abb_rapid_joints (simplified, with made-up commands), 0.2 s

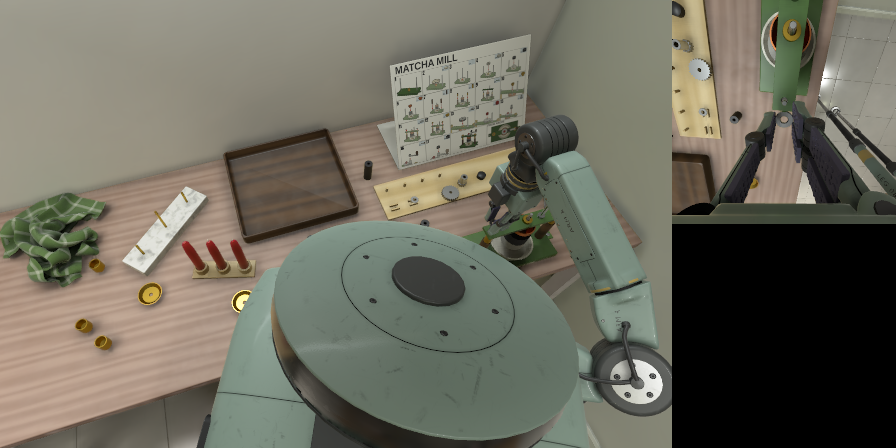R joints 102 107 -59 120 -58 106 86, 503 -207 185, 0 0 -100, -86 -52 0, 19. Torso joints 611. Base. Camera 10 53 941, 50 8 -86, 14 -99 -1
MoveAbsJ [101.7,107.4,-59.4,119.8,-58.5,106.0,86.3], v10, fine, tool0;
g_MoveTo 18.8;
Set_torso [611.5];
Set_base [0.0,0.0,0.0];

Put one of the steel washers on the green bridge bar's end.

MoveAbsJ [102.8,108.5,-62.4,119.8,-59.5,103.1,84.1], v100, fine, tool0;
g_MoveTo 13.2;
Set_base [0.1,0.1,0.0];
